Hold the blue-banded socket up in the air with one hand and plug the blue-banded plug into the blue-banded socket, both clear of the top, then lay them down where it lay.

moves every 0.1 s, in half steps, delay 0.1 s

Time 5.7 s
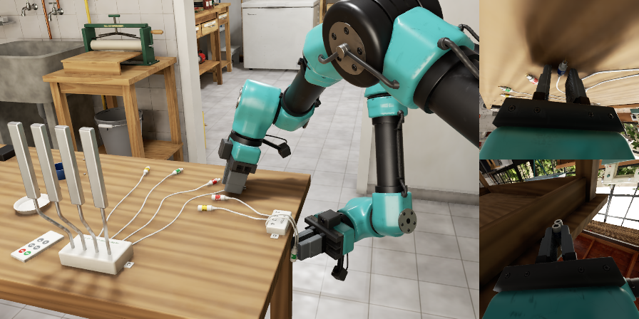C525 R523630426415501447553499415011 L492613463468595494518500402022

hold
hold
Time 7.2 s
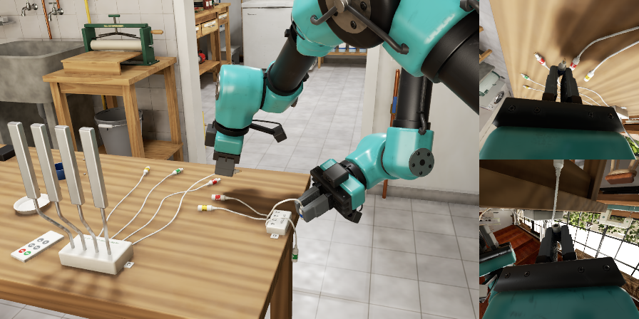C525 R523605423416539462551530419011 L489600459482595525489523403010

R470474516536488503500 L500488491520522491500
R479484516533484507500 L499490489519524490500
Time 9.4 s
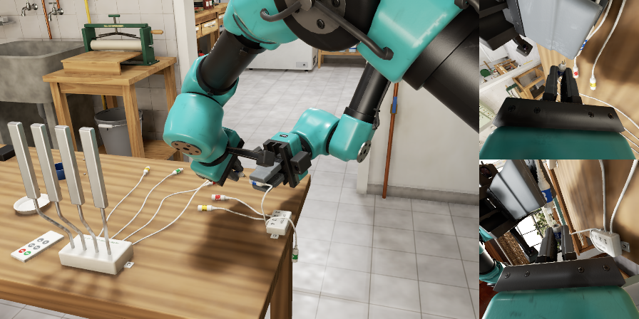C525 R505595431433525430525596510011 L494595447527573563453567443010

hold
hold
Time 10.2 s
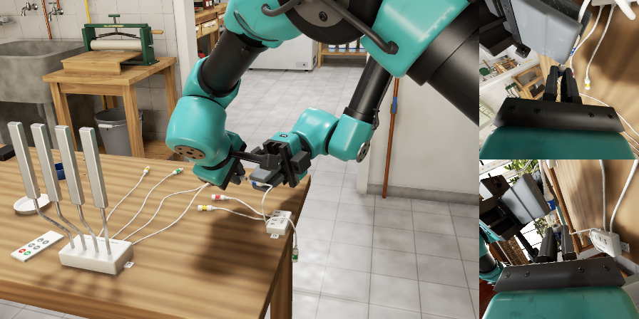C525 R505595431433525430525596511011 L495596443526573564453567442010

L506498494
L504500495
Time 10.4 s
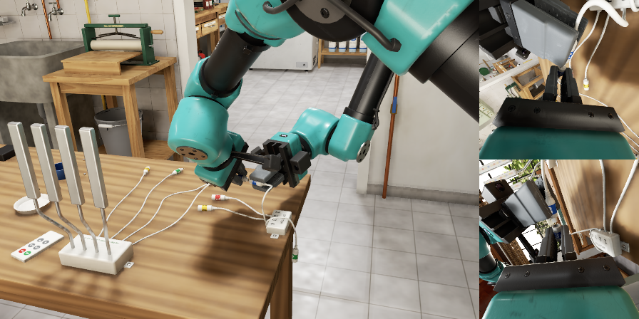C525 R505595431433525430525596511011 L495595442526573564454567442010

L504500495
L506500494
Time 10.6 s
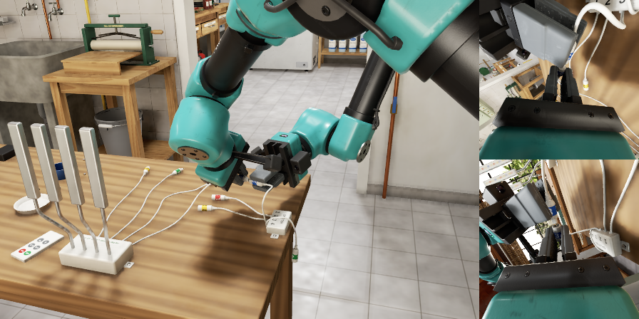C525 R506595431434525430525596511011 L496595442526573564454567442010

L506498494
L506500494
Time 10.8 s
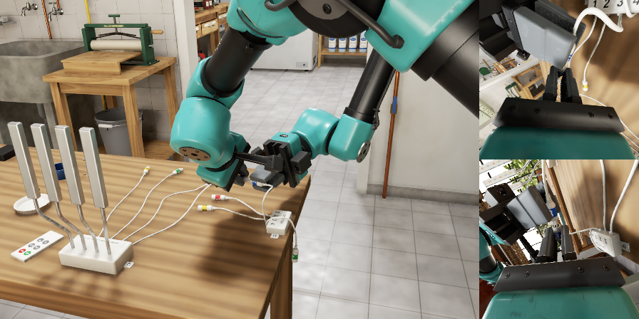C525 R506595430434525429525596511011 L496595441526573564454567442010

hold
L502500499
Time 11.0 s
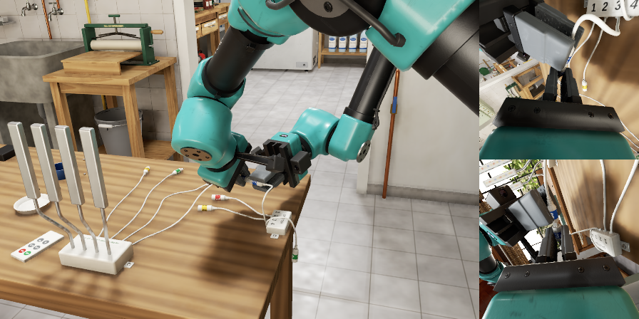C525 R506595431434525429525596511011 L497595441526573564454567442010

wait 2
L504498495
L509498491
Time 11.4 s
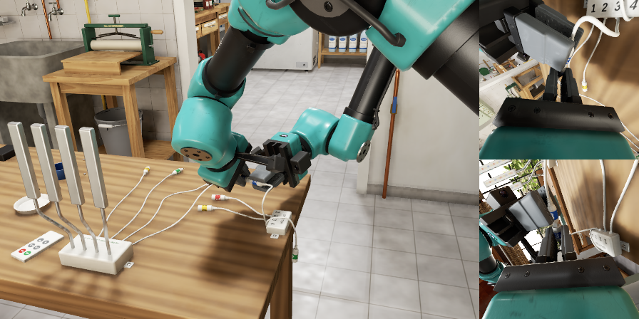C525 R506595431434525430525596511011 L497595441526573564454567442010

L510498490
L512498489
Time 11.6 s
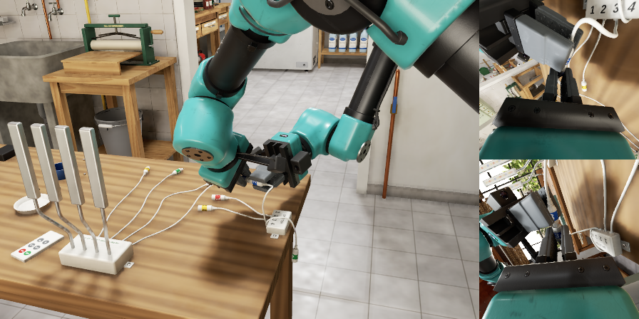C525 R506595430434525429525596511011 L497595440525573564453567442010

L513498491
L513498491
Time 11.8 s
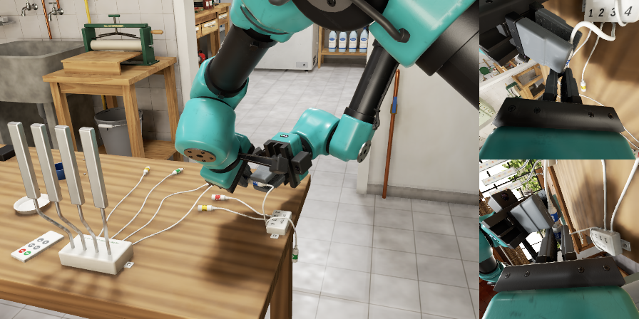C525 R506595430434525429525596511011 L498595440525573564453567442010

hold
hold
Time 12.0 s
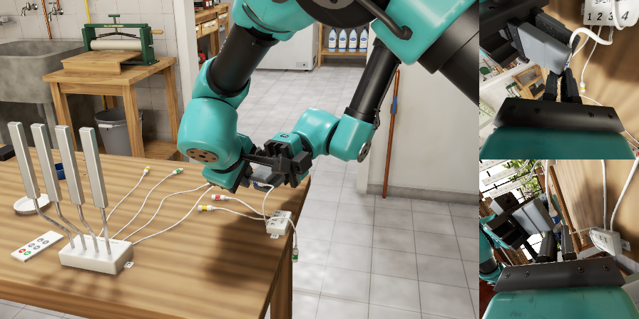C525 R506595430434525429525596511011 L499595439525573564453567442010

L502500499
L497500504
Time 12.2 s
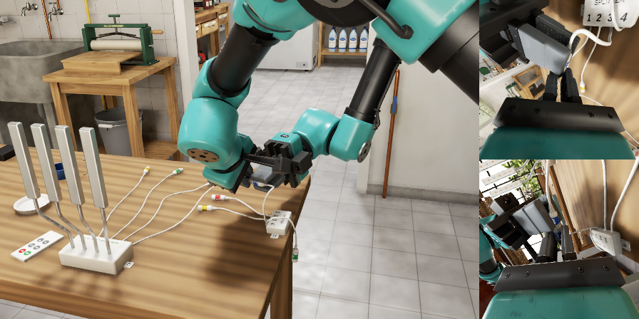C525 R506595430434525429525596511011 L499595439525573564453567442010

L494500506
L492500507
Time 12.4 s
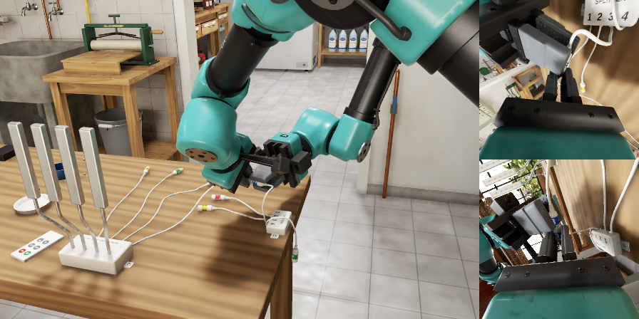C525 R506595431434525429525596511011 L499595439526573564454567442010

L494500506
hold
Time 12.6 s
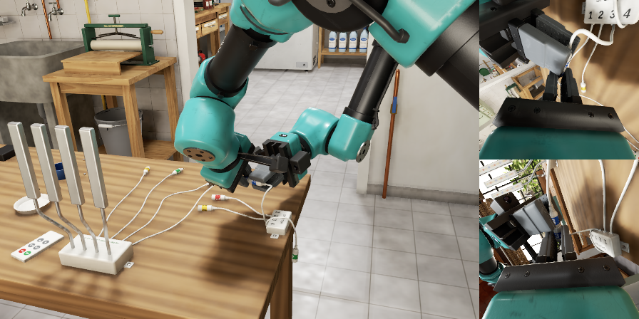C525 R505595431433525430525596511011 L498595440527573563454567442010

hold
R503500496500500500510 L498500501
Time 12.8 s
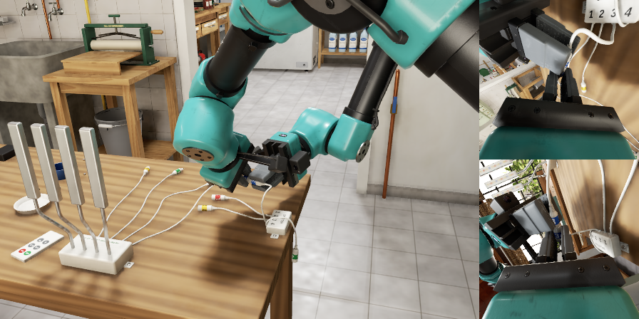C525 R505595431433525430525596511011 L498595440527573563454567442010

R503500496500500500507 L499500498
hold
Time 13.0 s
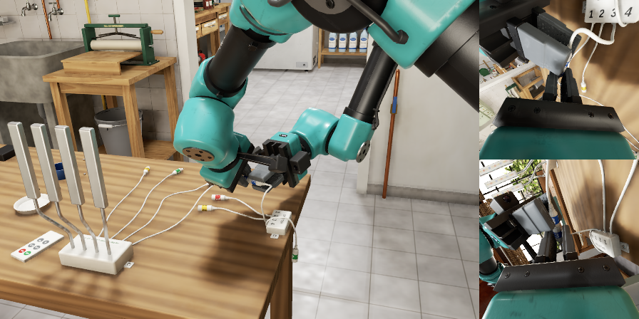C525 R505595431433525430525596511018 L498595440526573563454567442010

R503498501
R512496509
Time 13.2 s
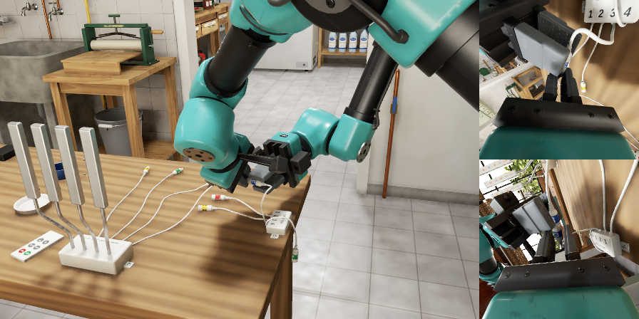C525 R505595431433525430525596511018 L498595440526573563454567442010

R527490520
R542484536
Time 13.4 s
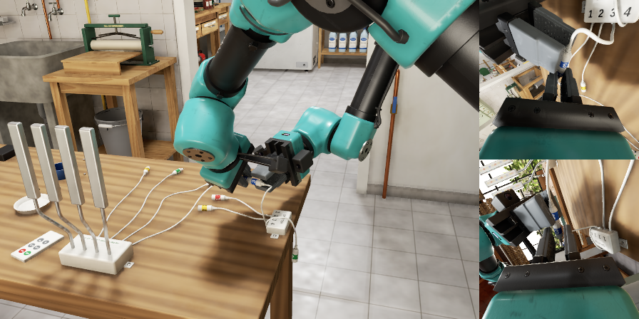C525 R507595432433525430525596511018 L498595440526573563454567442010

R551480552502500499514 L503500501
R555478563509500491500 L510500501498498501500
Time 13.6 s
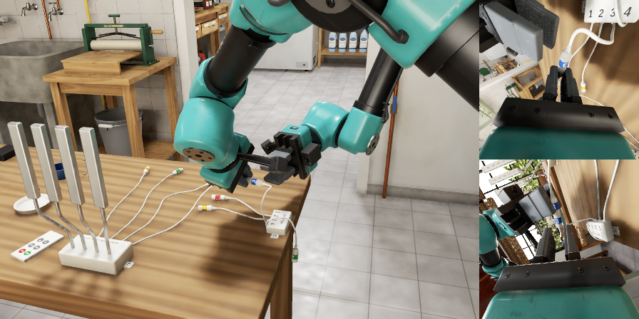C525 R512593437433525430525596511018 L498595440526573564454567442010

R553478569516498482500 L518500504494496506500
R545480567523498479500 L522504504486492512500
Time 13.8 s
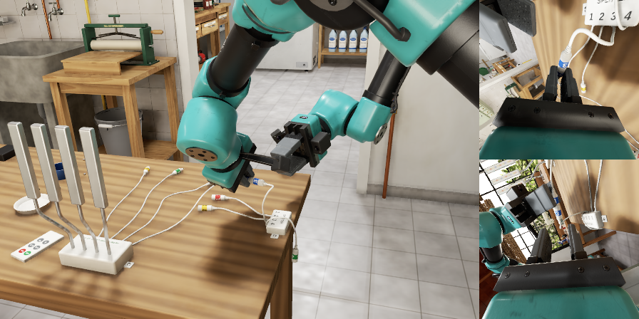C525 R519590444434531431529594515032 L499595440525574563454566441010

R538486561526500477500 L522510504479488516500
R534488559525500475500 L520510503476486518500
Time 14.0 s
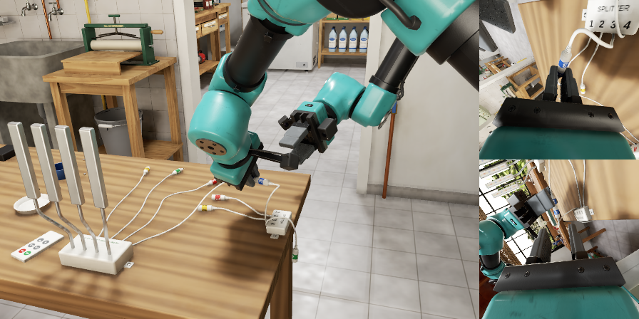C525 R523588451438543434537590523032 L502596440519578559453560436010

R532490555523500476500 L518510504476484520500
R528488551523500479500 L513510502478484519500
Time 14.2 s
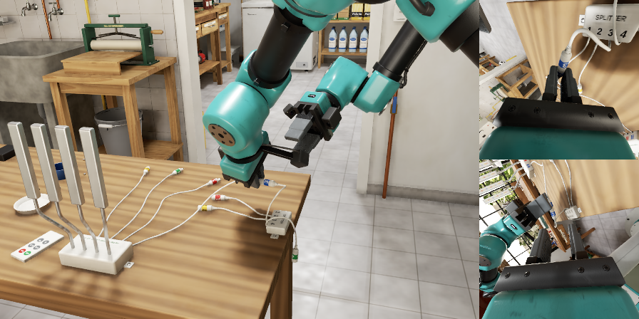C525 R527587457442554439545584531032 L504597441511584553453551428010

R527488549520500482500 L508508502480486518500
R524492544515500485500 L506508503482488517500
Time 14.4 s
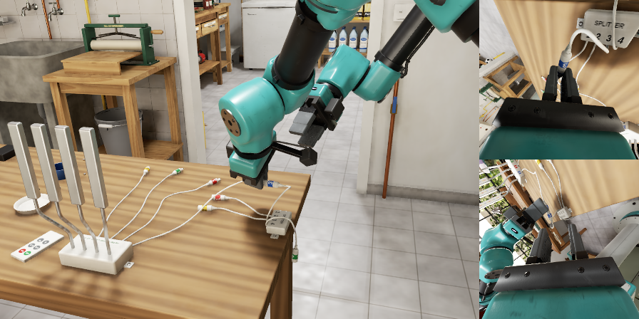C525 R530586463446563444551577538032 L505598441502589546454542422010

R519494535509500491500 L509508504482488517500
R514494526504500495500 L508510502481488515500
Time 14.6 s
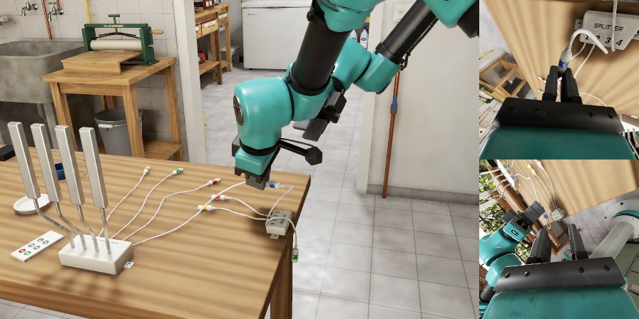C525 R533585468450568447555572541032 L506599442495592540455533417010

R511496517 L508512502481486515500
R505498509502500499500 L508514502478486519500
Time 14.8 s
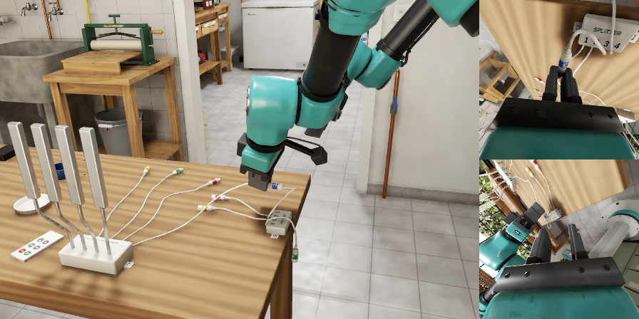C525 R534584470450570448556571542032 L507600442488594533457525413010

L511520503476484520500
L512528505476484520500
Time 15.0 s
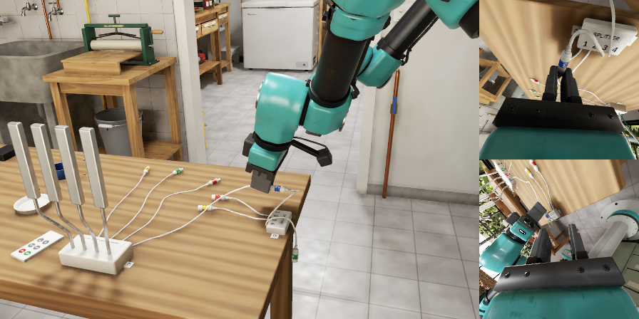C525 R534584471451570448556571543032 L508602442480595524461514409010

L513536507484488516500
L510542506493494508500
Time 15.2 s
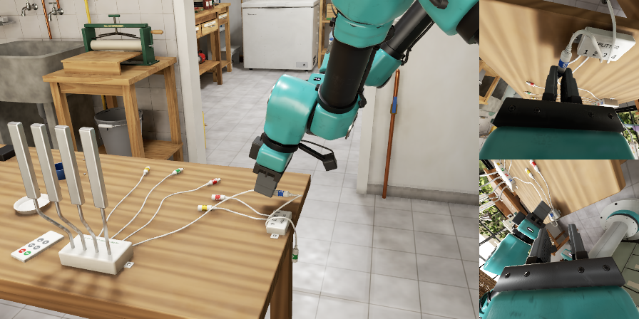C525 R534584471451570448556571543032 L510605443472595514465504406010

L509538504
L504526503
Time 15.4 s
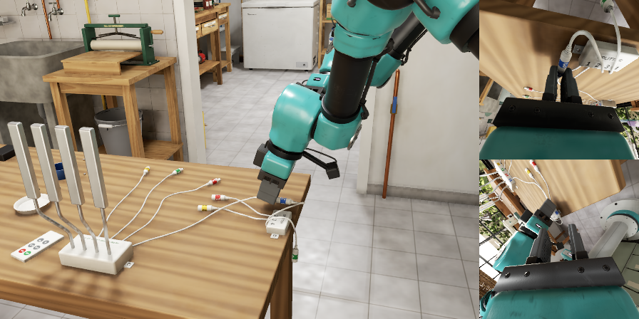C525 R534584471451570448556571543032 L511610444470595512467502406010

L500516500
L500508500
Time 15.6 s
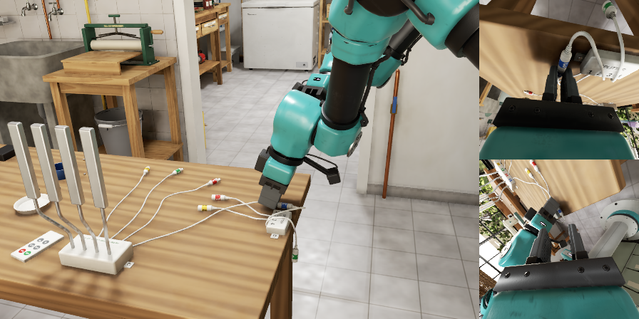C525 R534584471451570448556571543032 L511612444470595512467502406010

L500504500
hold
